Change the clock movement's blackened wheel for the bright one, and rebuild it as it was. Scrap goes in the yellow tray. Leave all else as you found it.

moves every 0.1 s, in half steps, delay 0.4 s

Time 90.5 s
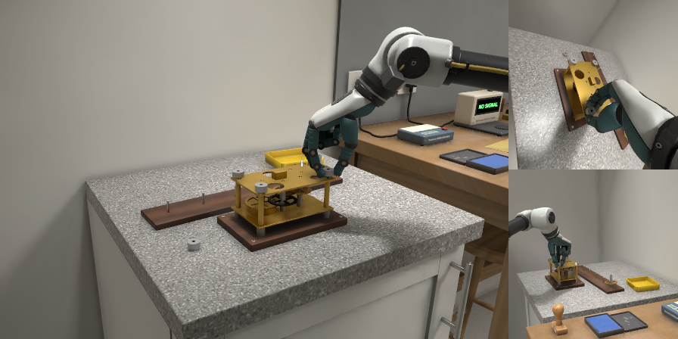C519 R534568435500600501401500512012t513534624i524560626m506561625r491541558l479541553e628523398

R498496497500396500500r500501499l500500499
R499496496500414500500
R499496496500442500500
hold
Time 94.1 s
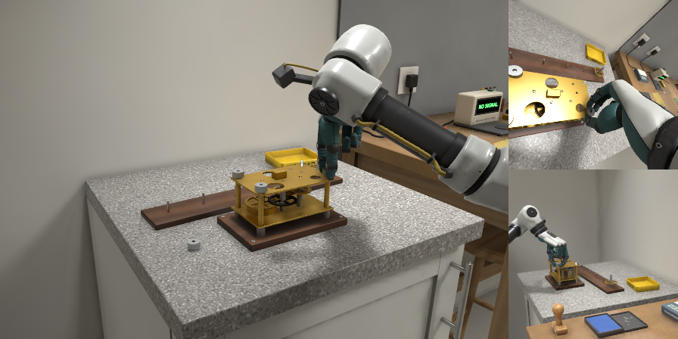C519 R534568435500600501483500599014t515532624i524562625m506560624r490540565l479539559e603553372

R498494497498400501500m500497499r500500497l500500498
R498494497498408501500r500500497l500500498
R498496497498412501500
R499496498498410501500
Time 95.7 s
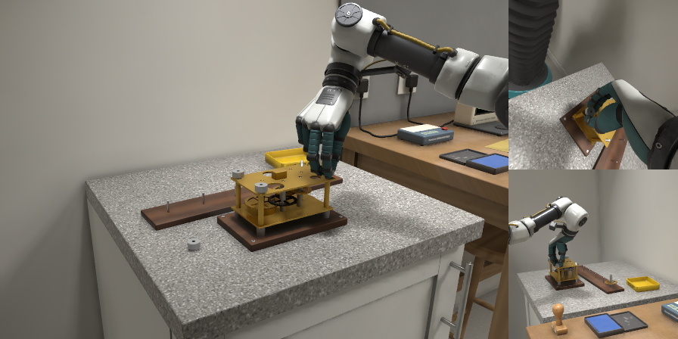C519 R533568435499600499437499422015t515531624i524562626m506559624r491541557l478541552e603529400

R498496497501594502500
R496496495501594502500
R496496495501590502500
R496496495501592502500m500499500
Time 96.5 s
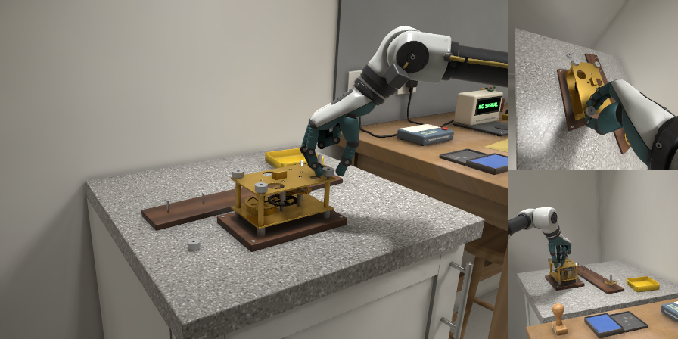C519 R534568435500600499406500534020t514530624i524565625m506564624r491540557l478540552e629529393

R496498498502624499500t501499500m500501500r500499502l501499502
R498500497500630497500t501501500m500501501r499499505l501499505
R496498495500616497500t501505500i500496500m500497501r499500508l501499507
R496496495500592497500
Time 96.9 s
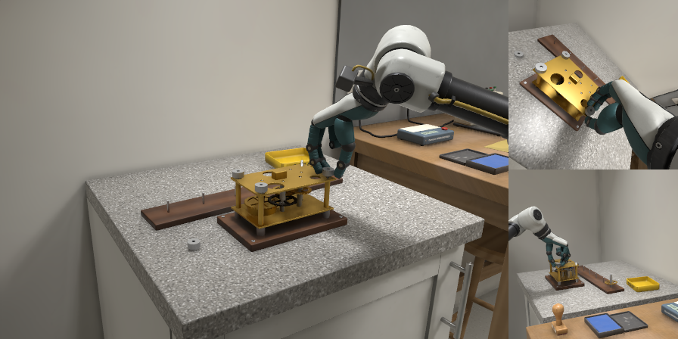C519 R534567435499600500451500587019t514530624i524565625m506563624r491540557l478540552e609550375

R498496497500558497500t500502500i500496500m500495500r500501504l500500503
R500496497499528498500t500499500i500501500
Rt501505499i500499500m500498499
R500496497500502500500t501510497i499497499m500497498r500501498l500500498
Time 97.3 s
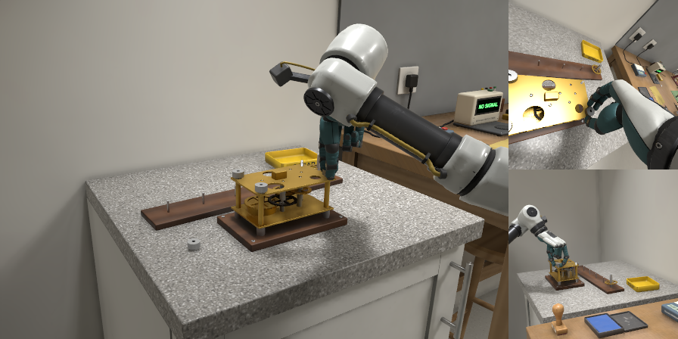C519 R534568435499600500527500596016t515532624i524563625m506562625r490539564l479539558e583554365

Ri499496499r500500497l501500497
Ri499496499m500496499r500500497
Rr500500497l501501497
Rm500496498r500500497
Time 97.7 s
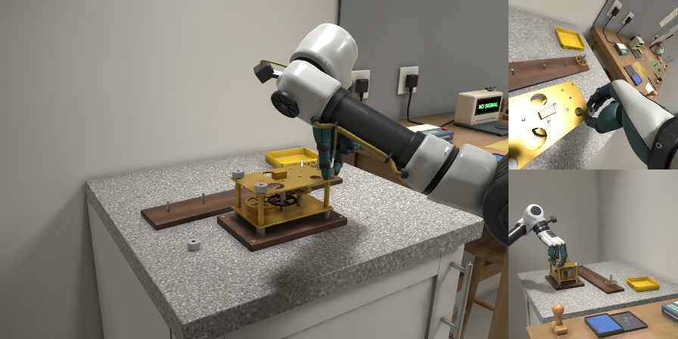C519 R534568435500600500545500589014t515532625i524562625m506560626r490540566l479539560e579553365

R502496499r500500497l500500498
Rr500500497l500500498
R502494499
Rt501509498m500497499r500501498l500501498
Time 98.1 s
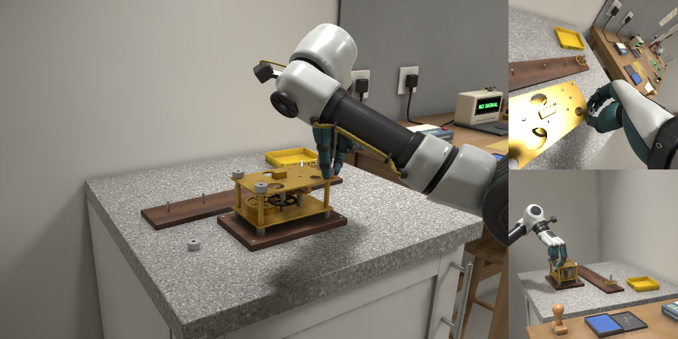C519 R534568435500600500545500589013t514533624i523562625m506560626r490540562l479540556e578553365

hold
Rt501510498i500496499r499501498l500501498
R502496499500494500500t502512496i500495498m500496498
R502496499500474500500t502513496i499495498r500501499l500501499
R502496499500446500500
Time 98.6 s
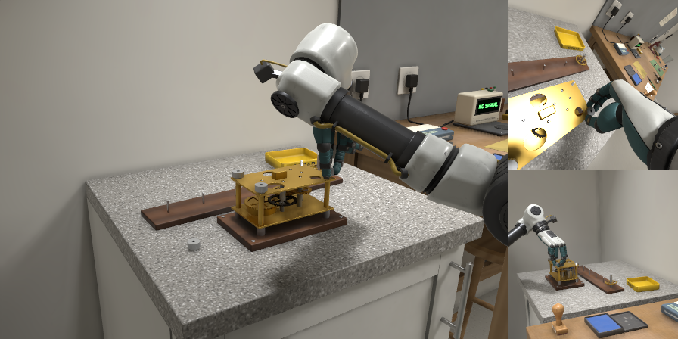C519 R534568435500600500545500589013t514533624i523561625m506560625r490541558l479541553e579553365

R503496500501412502500r500502499
R503496500501386502500
R503496500501372502500
R502494499500374500500
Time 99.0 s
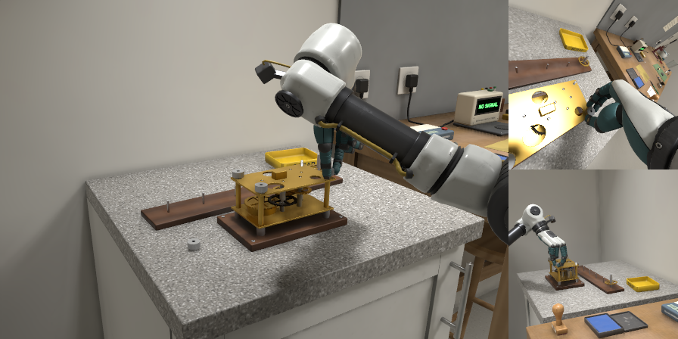C519 R534568435500600500531500595013t515533624i524561625m506559625r490542557l478542551e583554365

R499496498500378500500
R499496498500382500500
R498496497500388503500t500512496m500497499
R499496496500400503500
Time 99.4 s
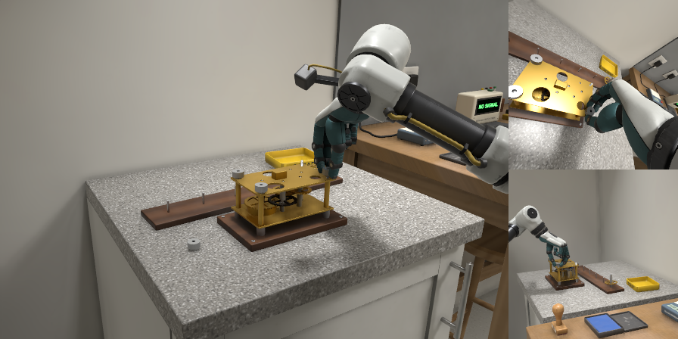C519 R534568435500600500456500590012t516533624i524562625m506559624r490543556l478542551e610549376

R498496497498408501500
R499498498498410501500
R499498498498410501500t500509497i499492498m500495498
R499496498498412501500
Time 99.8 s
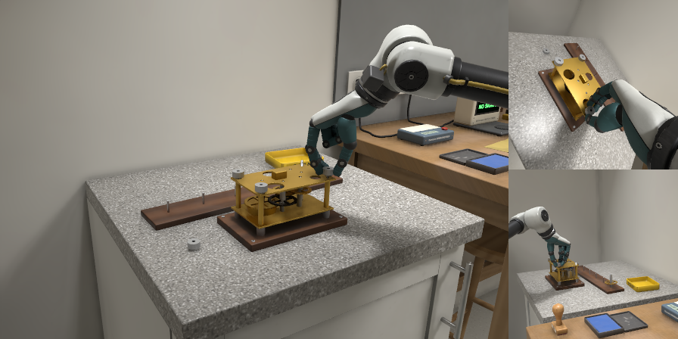C519 R534568435500600501407500537012t515535624i524563625m506559625r490543556l478542551e630528394

R499496498500406500500
R499496498500394500500
R499496496500394500500
R499496496500408500500t501506499i499495499m500497499
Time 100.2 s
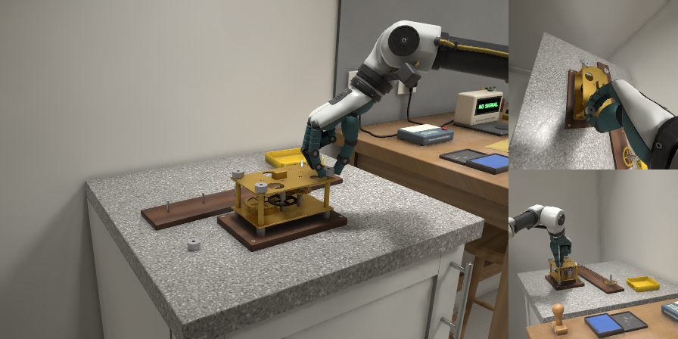C519 R534568435500600500402500480012t514535624i524562625m506560625r490543556l478542551e624524399

R501494494500432500500
R502490496500462500500t502507498
R502486496
R503480498
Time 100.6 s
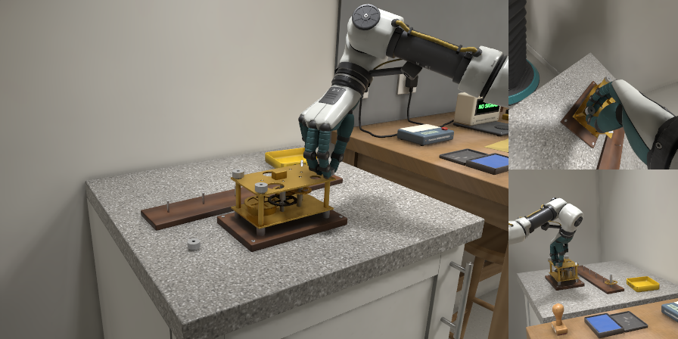C519 R534568436499600500434499425012t514534624i524562625m506560625r490543556l478542551e602529400

R503480498
hold
hold
R499496496
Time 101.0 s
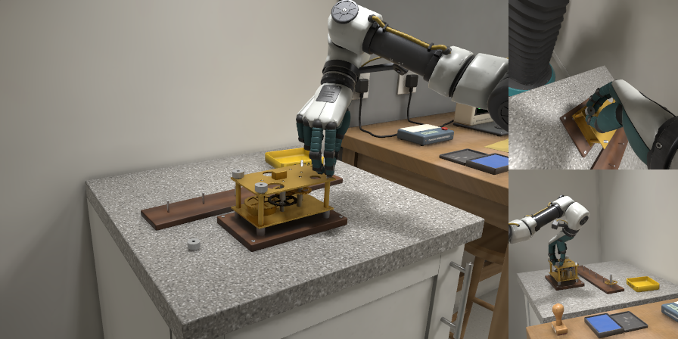C519 R534566435499600499448499415012t514534624i524562626m506560625r490543556l478542551e596529400

hold
Rt502509498i499495498
R494488492500506500500m500497499
R484478485500514500500
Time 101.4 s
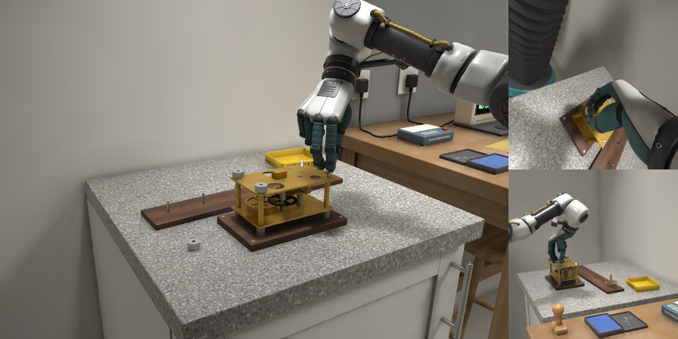C519 R534565435499600499448499415012t514534624i524562626m506560625r490543556l478542551e596528400

R471478474502524499500i498494498
R458486464502534499500
R453494457500538500500t502509497m500496499
R450498455498540501500t502510497
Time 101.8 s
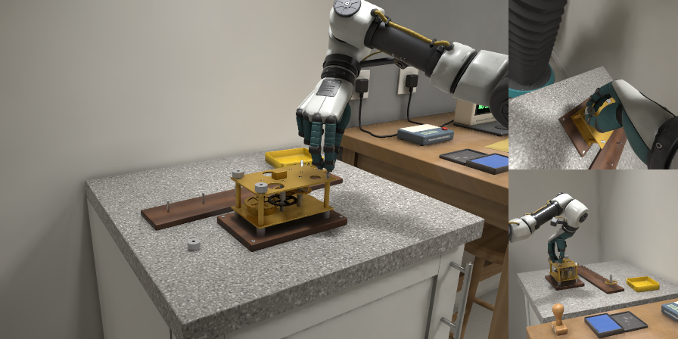C519 R532563434500600499445499417012t515534624i525562625m506560625r490543556l478542551e596528400

R451498457500540500500i499493498
R449498458500542500500
R449496458500540500500
R449496458501540502500t501511497
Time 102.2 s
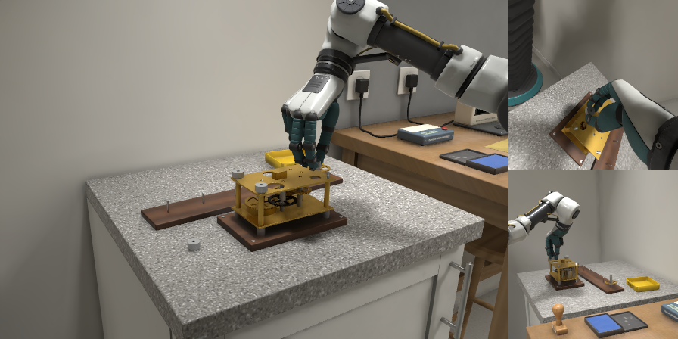C519 R524562428500600500427500432012t515534624i524562625m506559625r490543556l478542551e598532397

R451496457500540500500
R451496457500540500500
R451496457500540500500
R451498457502540499500
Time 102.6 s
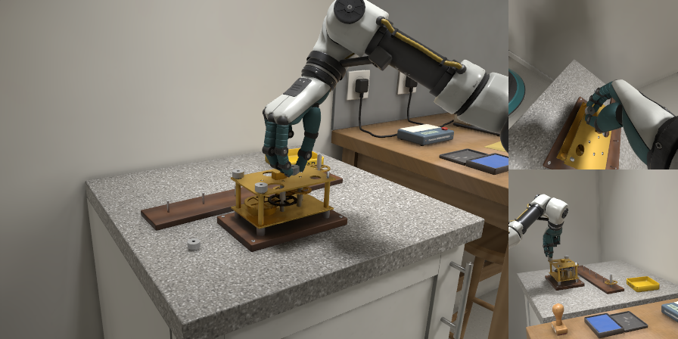C519 R514562420500600500411500454012t515534624i524562625m506559625r490543556l478542551e596539391

R449498458502540499500
R449496458501540502500
R449498458501540502500
R451504457500540500500
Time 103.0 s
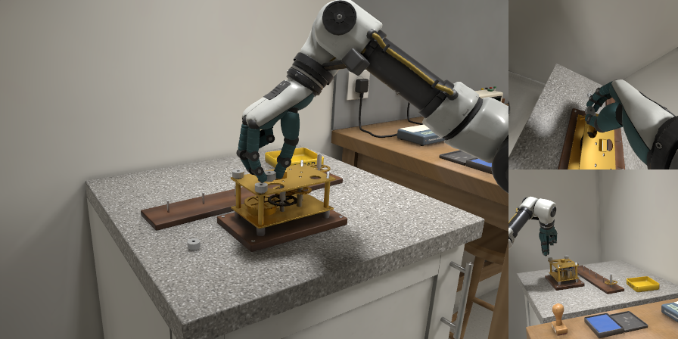C519 R505562412500600499402500479012t515534624i524562625m506559625r490543556l478542551e587547379

R452522458502540499500
R457546462502536499500
R470572473502526499500
R487590485
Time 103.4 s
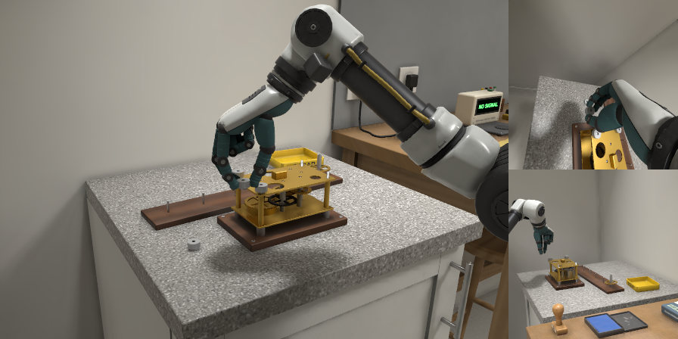C519 R495563404500600499400500506012t515534624i524562625m506559625r490543556l478542551e574552363

R498594494
R502586499
R502564499
R500542497t501509497i499494498
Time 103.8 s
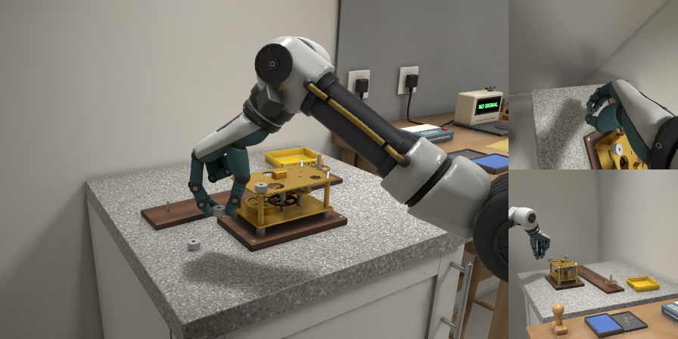C519 R489575399500600499403500524012t515534624i524562625m506559625r490543556l478542551e569554349

R500524497t500504499i499497499m500499499
R500512497t500499500i500501500m500501500
Rt500497500i500503500m500503500
Rt500496500i500505500m500505500
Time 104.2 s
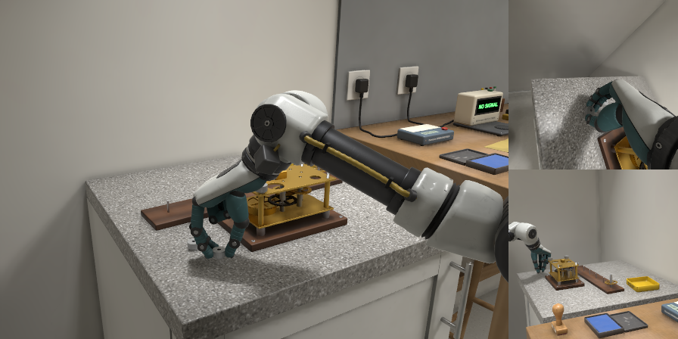C519 R489589399500600499403500524012t515534624i524562625m506559625r490543556l478542551e573556347

Rt500491500i500508500m500509500r500498504l501498502
Rt500493500i500505500m500507500r500499503l501498503
Ri499501500m500504500r500498507l500498506
hold
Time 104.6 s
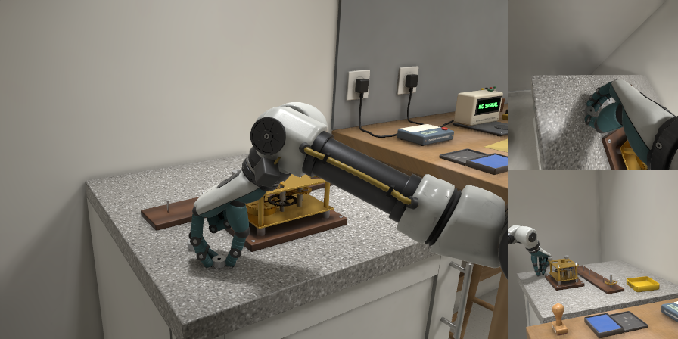C519 R489591399500600500403500524020t515531624i524566625m506564625r490543556l478542551e573556347

Rr500500504
R499498496r500500502l501500502
Rr500500502
Rl501500502
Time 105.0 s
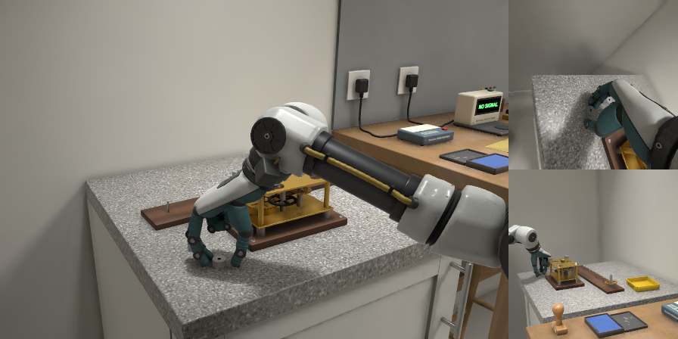C519 R489591399500600500403500524030t515525624i524569625m506569625r490541563l478539557e573556347

Rl500500501
R500498497500502500500r500499501
Rt501500500
R500488497
R500464497
R500436497
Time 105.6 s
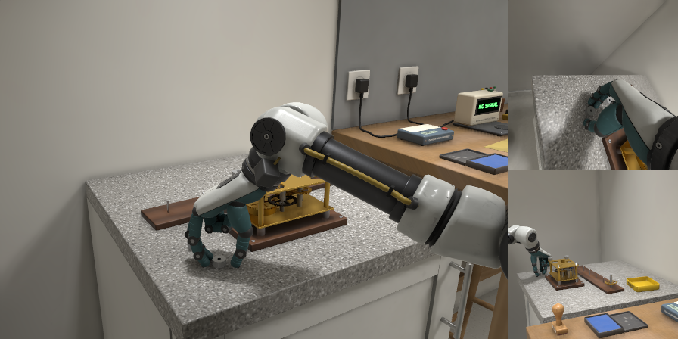C519 R489591399500600500403500524030t515524624i523569625m506569625r490541565l479539559e573556346

R499412498
R501402502500508500500
R502400513500528500500
R505412526500552500500t500502500i500499500m500499500
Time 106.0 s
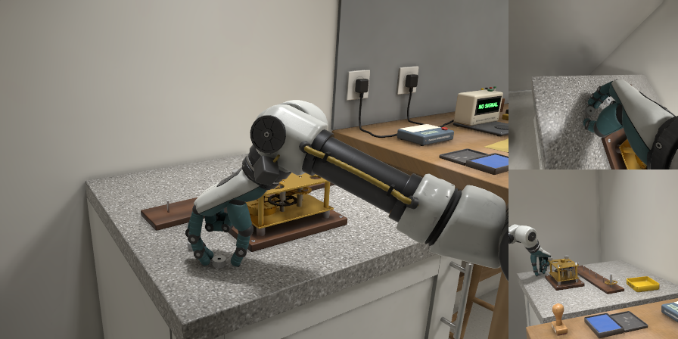C519 R489587399500600500403500525030t515524624i523569625m506569625r490540566l479539559e572556346

R508436541500578500500t500507499i500497499m500497499r500501498l500500499
R511458552499598498500t500502500i500499500m500499500r500501500l501500500
R512478556500608497500t500505499i500497499m500497499r500500499l500500499
R510490557502608499500t500499500i500501500m500500501r500500501l500500501
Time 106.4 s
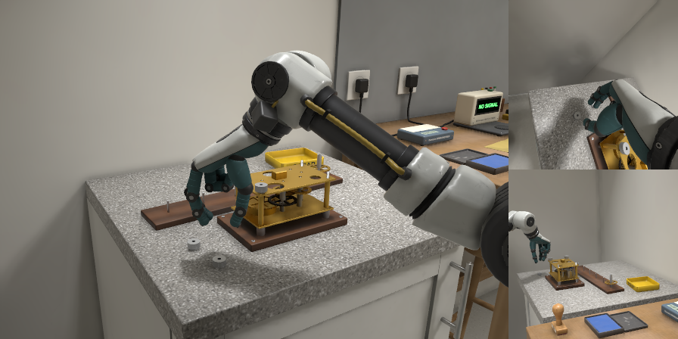C519 R489570401500600500406500535030t515524624i523569625m506569625r490540566l479539559e566553347

R510496557502608499500t500498500i500500501
R510498557502608499500i500501501
R510498557502608499500
R510498557502608499500
